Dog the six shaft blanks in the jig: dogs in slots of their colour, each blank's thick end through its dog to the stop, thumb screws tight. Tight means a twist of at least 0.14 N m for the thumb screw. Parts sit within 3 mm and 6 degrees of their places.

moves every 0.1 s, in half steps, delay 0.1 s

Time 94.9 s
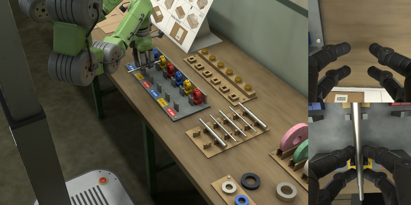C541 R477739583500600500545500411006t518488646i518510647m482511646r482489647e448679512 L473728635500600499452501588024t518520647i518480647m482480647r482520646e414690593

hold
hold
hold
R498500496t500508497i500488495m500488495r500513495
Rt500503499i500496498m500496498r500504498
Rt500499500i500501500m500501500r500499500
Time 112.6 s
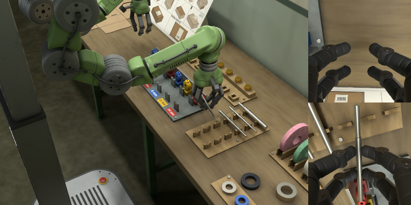C541 R528730517501600499401501483004t518489646i518509646m482509647r482490647e456684495 L473728635500600500452501588024t518520647i518480647m482480647r482520646e414691593

R433500585502540501500e470504507
R430500586502538501500
R430500586502538501500
R431500584502540501500
R433500585502540501500
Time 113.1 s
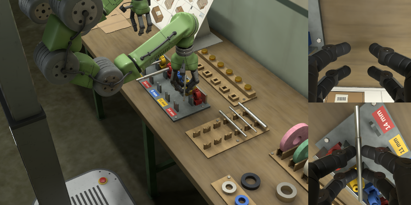C541 R511730539501600499402501519004t518489646i518509646m482509647r482490647e449687497 L473728635500600500452501588024t518520647i518480647m482480647r482520646e414690593

R433500585502538501500
R433498585502538501500
R433498585502538501500
R433498585502540501500
R432500587502540501500e505498538
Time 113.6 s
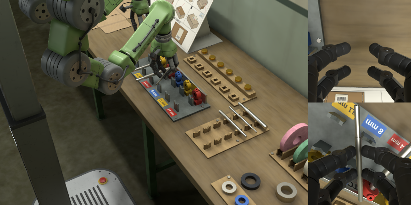C541 R493730562500600499414501551004t518489646i518509646m482509647r482490647e449690503 L473728635500600500452500588024t518520647i518480647m482480647r482520646e414691593

R432500587502538501500
R433498585502538501500
R433498585502538501500
R434498584502538501500
R435500582502538501500
